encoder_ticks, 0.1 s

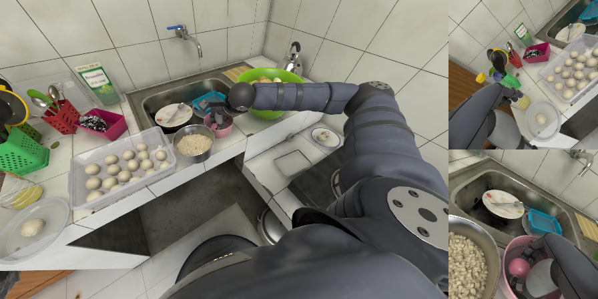R joints 85 56 -89 119 53 -68 74, 536 -183 218, 1 14 -99, 100 -3 0, 27, tips 21 26 125, 21 67 126, 4 68 126, -10 37 59, -21 38 54. L joints 21 80 35 137 97 -110 43, 322 351 423, 0 0 -100, -100 0 0, 96, tips 15 12 123, 21 -106 124, 4 -106 125, -13 -107 122, -28 -104 102. Torso joints 514. Head -24 52. Camera 119 -31 639, 56 -25 -79, -41 -91 0
3014,2687,1038,3400,2656,1278,2889,27,21,26,125,21,67,126,4,68,126,-10,37,59,-21,38,54,2286,2959,2446,3602,3152,800,2542,96,15,12,123,21,-106,124,4,-106,125,-13,-107,122,-28,-104,102,514,1774,2639

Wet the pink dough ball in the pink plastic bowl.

3014,2687,1038,3400,2657,1277,2889,31,21,24,125,21,68,125,4,72,126,-10,37,59,-21,37,54,2286,2959,2446,3602,3152,800,2542,96,15,12,123,21,-106,124,4,-106,125,-13,-107,122,-28,-104,102,514,1776,2639
